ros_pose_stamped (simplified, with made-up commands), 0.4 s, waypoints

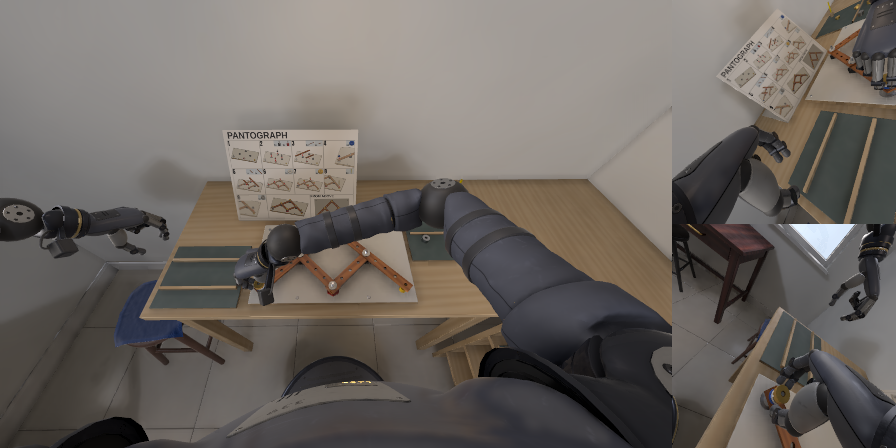R 383 155 71, 0 0 -100, 23 97 0, 29, tips 15 25 124, 24 69 125, 6 69 125, -10 40 66, -21 39 60. L 502 412 152, 0 0 -100, -74 68 0, 41, tips 15 -19 124, 24 -75 125, 6 -75 125, -10 -40 65, -21 -39 59. Base. Head -9 53. Camera 124 -12 640, 60 -9 -80, -15 -99 0
right_pose: {position: {x: 0.3834, y: 0.1551, z: 0.0715}, orientation: {x: 0.117, y: 0.993, z: -0.002, w: 0.000}}
right_gripper: {position: 0.0292}
right_thumb: {thumb_x: 0.0152, thumb_y: 0.0249, thumb_z: 0.1239}
right_index: {index_x: 0.0236, index_y: 0.0691, index_z: 0.1252}
right_middle: {middle_x: 0.0058, middle_y: 0.0691, middle_z: 0.1248}
right_ring: {ring_x: -0.0100, ring_y: 0.0401, ring_z: 0.0661}
right_little: {little_x: -0.0211, little_y: 0.0388, little_z: 0.0597}
left_pose: {position: {x: 0.5020, y: 0.4120, z: 0.1516}, orientation: {x: 0.403, y: -0.915, z: 0.002, w: 0.001}}
left_gripper: {position: 0.0411}
left_thumb: {thumb_x: 0.0149, thumb_y: -0.0189, thumb_z: 0.1239}
left_index: {index_x: 0.0238, index_y: -0.0751, index_z: 0.1253}
left_middle: {middle_x: 0.0064, middle_y: -0.0749, middle_z: 0.1252}
left_ring: {ring_x: -0.0095, ring_y: -0.0403, ring_z: 0.0655}
left_little: {little_x: -0.0210, little_y: -0.0388, little_z: 0.0594}
base: {forward: 0.0000, left: 0.0000, turn_left: 0.000}
head: {pan: -0.149, tilt: 0.921}

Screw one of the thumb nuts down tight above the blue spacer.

right_pose: {position: {x: 0.3861, y: 0.1559, z: 0.0718}, orientation: {x: -0.162, y: 0.987, z: -0.003, w: -0.003}}
right_gripper: {position: 0.0300}
right_thumb: {thumb_x: 0.0152, thumb_y: 0.0247, thumb_z: 0.1239}
right_index: {index_x: 0.0236, index_y: 0.0684, index_z: 0.1252}
right_middle: {middle_x: 0.0068, middle_y: 0.0701, middle_z: 0.1248}
right_ring: {ring_x: -0.0101, ring_y: 0.0402, ring_z: 0.0661}
right_little: {little_x: -0.0207, little_y: 0.0387, little_z: 0.0596}
left_pose: {position: {x: 0.5019, y: 0.4127, z: 0.1514}, orientation: {x: 0.403, y: -0.915, z: 0.002, w: 0.001}}
left_gripper: {position: 0.0414}
left_thumb: {thumb_x: 0.0150, thumb_y: -0.0187, thumb_z: 0.1239}
left_index: {index_x: 0.0238, index_y: -0.0754, index_z: 0.1252}
left_middle: {middle_x: 0.0064, middle_y: -0.0750, middle_z: 0.1251}
left_ring: {ring_x: -0.0096, ring_y: -0.0403, ring_z: 0.0652}
left_little: {little_x: -0.0214, little_y: -0.0395, little_z: 0.0587}
